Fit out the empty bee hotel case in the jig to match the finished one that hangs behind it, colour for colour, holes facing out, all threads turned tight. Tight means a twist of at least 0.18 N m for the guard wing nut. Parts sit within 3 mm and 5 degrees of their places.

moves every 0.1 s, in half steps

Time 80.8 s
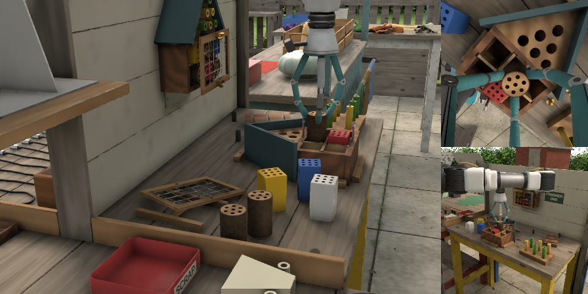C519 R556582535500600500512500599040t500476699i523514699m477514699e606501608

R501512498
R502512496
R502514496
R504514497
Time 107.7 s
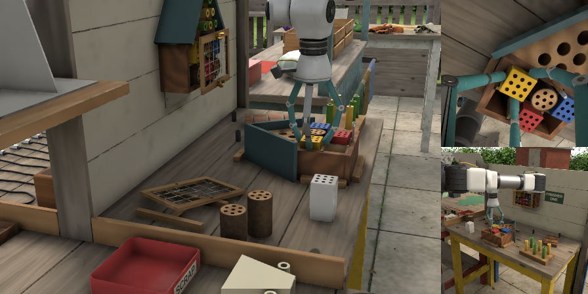C519 R550593522502600505536495593047t500477698i529518699m472517700e590506596

Rt500498501i501501500m499501500
Rt500497500i502502500m498502500
Rt500489501i506503500m494503500
Rt500489501i505502500m496502500
Rt500491501i502500500m499500500
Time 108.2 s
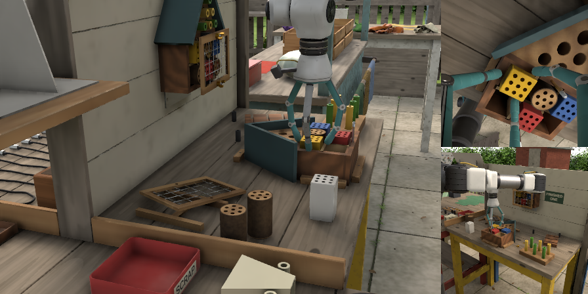C519 R550593522502600505536495593058t500470699i533520699m468519700e590506596

Rt500494501i498498500
R502484496t500499500m501499500
R501462494
R487448471500510500500
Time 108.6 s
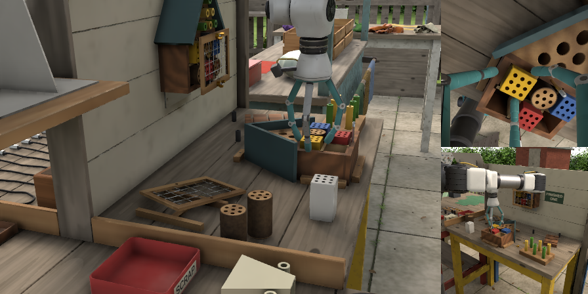C519 R550592522502600505536495593061t500463700i532519699m468519700e590506596

R469448436500522500500
R449462399499534502500
R436474373499542502500
R431486359498546504500
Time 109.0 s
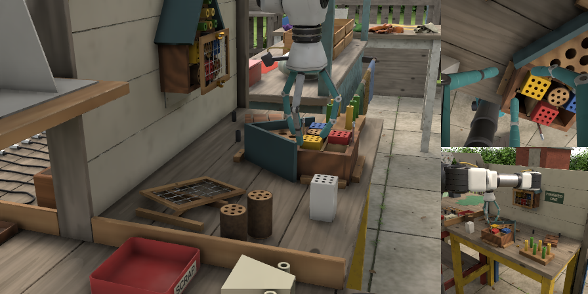C519 R544585510503600504549495587061t500463699i532519699m468519700e580505586

R429490354498548504500e417504383
R429494354498550504500e423504375
R427496353498550504500e430500370
R427500353497550505500e440506368
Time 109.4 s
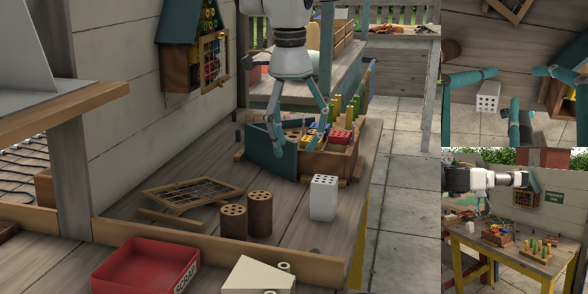C519 R533584490503600503568496573061t500463699i532519699m468519700e567505566

R429500354497548505500
R432502362497546505500
R439506374497542505500
R452512398498534504500
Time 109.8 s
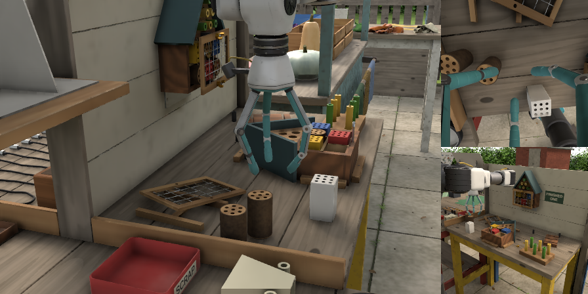C519 R520585466502600501586498551061t500463699i532519699m468519700e559506544

R466520428498524504500
R481518457498514504500
R492512480
R499504493499504502500
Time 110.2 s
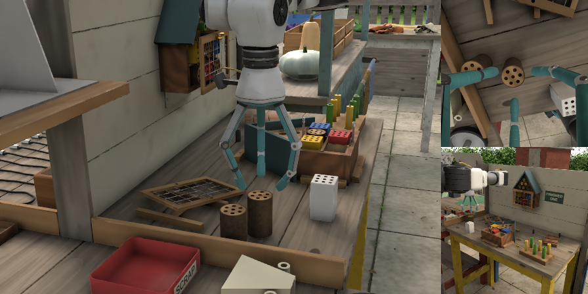C519 R516587457501600501591499542061t500463699i532519699m468519700e557508535

hold
hold
hold
R501516498t500499500m499500500
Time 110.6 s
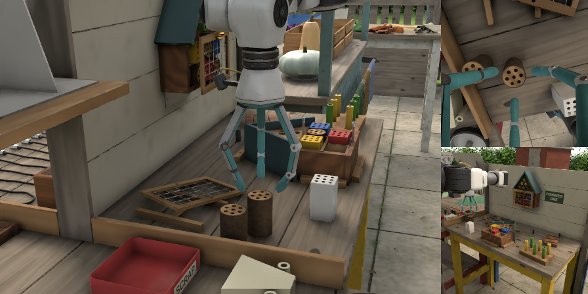C519 R516588456500600500591500541061t500463699i532519699m468519700e557508535

R499532497499498502500
R499544497
R501542498
R502528496
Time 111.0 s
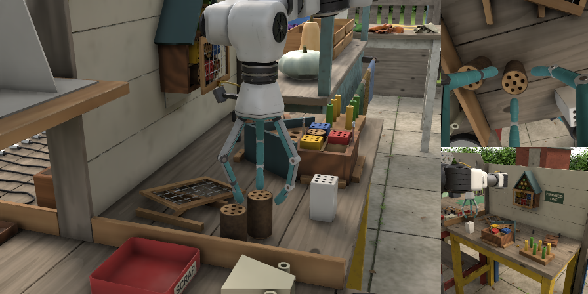C519 R515594456500600500591500541062t500463699i532519699m468518700e558511534

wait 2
R503500499
R503500499
hold
Rt500503500i498499500m503499500
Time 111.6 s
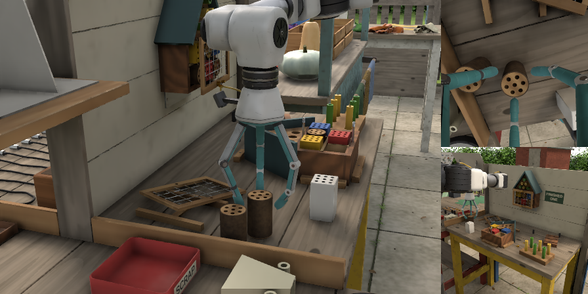C519 R515596456500600500591500541062t500463699i532519699m468518700e558512534

Rt500505500i496497500m505498500
Rt500505500i496497500m505497500
Rt500505500i496497500m505497500
Rt500505500i496498500m505497500
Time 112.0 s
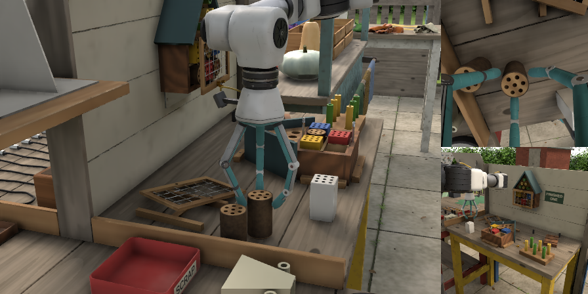C519 R515596456500600500591500541052t500468700i528516700m472516700e558512534

Rt500505500i496498500m505497500
Rt500505500i496498500m505497500
Rt500505500i496498500m501500500
Rt500503499i495497499m505497498
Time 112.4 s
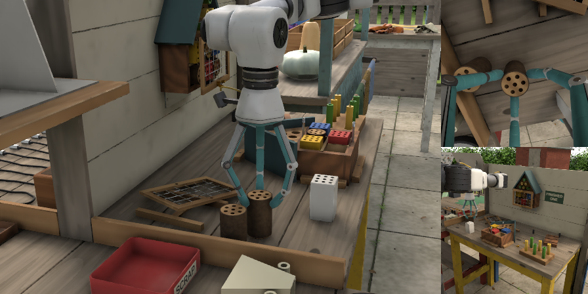C519 R515596456500600500591500541043t500473700i525514700m476514700e558512534

Rt500509497i488493496m513492496
Rt500511497i485491495m517489495
Rt500513496i483490494m518489494
R503492499t500515496i481489494m519488494
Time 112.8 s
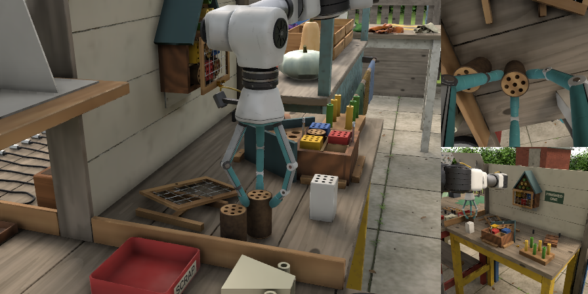C519 R515596456500600500591500541040t500474699i523513699m478513699e558512534

R503474499t500516495i479488493m521487492
R503448499
R505414503
R511388510
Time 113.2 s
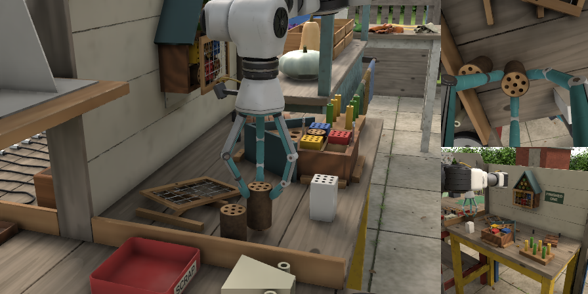C519 R515590456500600500591500541039t500475699i523514699m478513699e558510535

R524374532
R541376558
R561396585
R574420608
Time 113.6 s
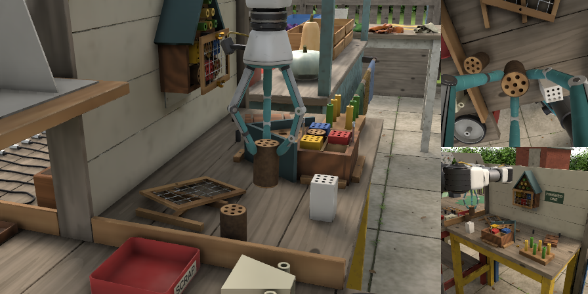C519 R520572463499600500591501541039t500475699i523514699m478513699e559500545

R583450621
R588470630
R589486631
R591492632
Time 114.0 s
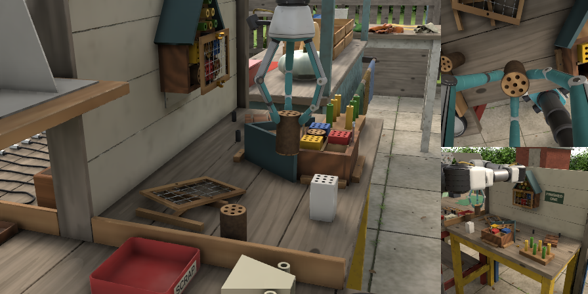C519 R531566480499600499591502541039t500475699i523514699m478513699e566498566

R591496632
R591498632e593500628
R591498632e604498624
R591498632501502498500
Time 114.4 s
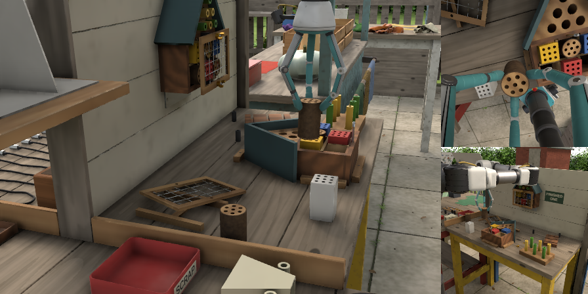C519 R547565504499600499591501541039t500475699i523514699m478513699e580498587

R591500632
R591502632
R589508631
R589516626
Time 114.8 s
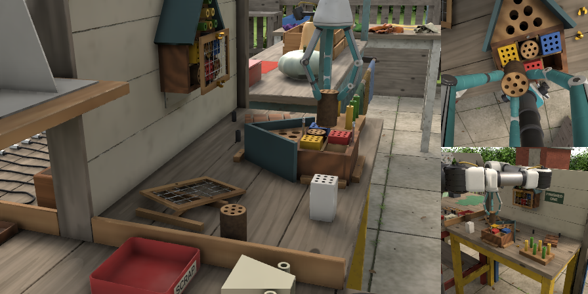C519 R560566525499600499591501541039t500475698i523514699m478513699e601499604

R580530613
R568544593
R545550562
R526550533
